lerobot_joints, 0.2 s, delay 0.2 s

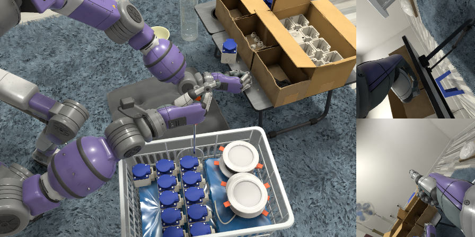R joints 68 0 -50 97 -151 19 -102, 545 253 578, -9 100 0, 100 9 0, 0, tips 66 95 79, 22 43 69, 5 43 69, -12 40 67. L joints 63 42 -54 45 -73 -54 73, 573 580 293, 30 95 -10, -95 30 -6, 0, tips 17 -38 106, 19 -54 108, 7 -43 70, -10 -41 63. Torso joints 22. Camera 751 -225 1166, -29 50 -82, 89 44 -4
{"right_j1.pos": 67.7, "right_j2.pos": 0.4, "right_j3.pos": -50.3, "right_j4.pos": 96.7, "right_j5.pos": -151.1, "right_j6.pos": 19.2, "right_j7.pos": -101.7, "right_grip.pos": 0, "right_thumb_x.pos": 66.4, "right_thumb_y.pos": 95.0, "right_thumb_z.pos": 79.2, "right_index_x.pos": 22.3, "right_index_y.pos": 43.0, "right_index_z.pos": 69.1, "right_middle_x.pos": 5.0, "right_middle_y.pos": 43.0, "right_middle_z.pos": 68.8, "right_ring_x.pos": -11.8, "right_ring_y.pos": 40.4, "right_ring_z.pos": 66.5, "left_j1.pos": 63.0, "left_j2.pos": 42.3, "left_j3.pos": -54.1, "left_j4.pos": 44.6, "left_j5.pos": -73.2, "left_j6.pos": -54.0, "left_j7.pos": 72.7, "left_grip.pos": 0, "left_thumb_x.pos": 17.2, "left_thumb_y.pos": -37.9, "left_thumb_z.pos": 106.1, "left_index_x.pos": 18.8, "left_index_y.pos": -54.1, "left_index_z.pos": 107.9, "left_middle_x.pos": 6.6, "left_middle_y.pos": -43.2, "left_middle_z.pos": 70.5, "left_ring_x.pos": -10.0, "left_ring_y.pos": -41.1, "left_ring_z.pos": 62.8, "t1.pos": 22.2}

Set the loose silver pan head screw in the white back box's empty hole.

{"right_j1.pos": 67.7, "right_j2.pos": 0.4, "right_j3.pos": -50.2, "right_j4.pos": 96.8, "right_j5.pos": -151.1, "right_j6.pos": 19.3, "right_j7.pos": -101.8, "right_grip.pos": 0, "right_thumb_x.pos": 64.0, "right_thumb_y.pos": 96.0, "right_thumb_z.pos": 79.4, "right_index_x.pos": 22.6, "right_index_y.pos": 44.4, "right_index_z.pos": 66.0, "right_middle_x.pos": 5.6, "right_middle_y.pos": 44.6, "right_middle_z.pos": 64.4, "right_ring_x.pos": -11.9, "right_ring_y.pos": 40.9, "right_ring_z.pos": 63.7, "left_j1.pos": 63.5, "left_j2.pos": 41.4, "left_j3.pos": -54.5, "left_j4.pos": 42.7, "left_j5.pos": -74.0, "left_j6.pos": -53.8, "left_j7.pos": 73.9, "left_grip.pos": 0, "left_thumb_x.pos": 17.3, "left_thumb_y.pos": -39.9, "left_thumb_z.pos": 105.2, "left_index_x.pos": 18.8, "left_index_y.pos": -52.3, "left_index_z.pos": 107.0, "left_middle_x.pos": 6.5, "left_middle_y.pos": -43.1, "left_middle_z.pos": 71.1, "left_ring_x.pos": -10.0, "left_ring_y.pos": -41.1, "left_ring_z.pos": 62.8, "t1.pos": 22.2}
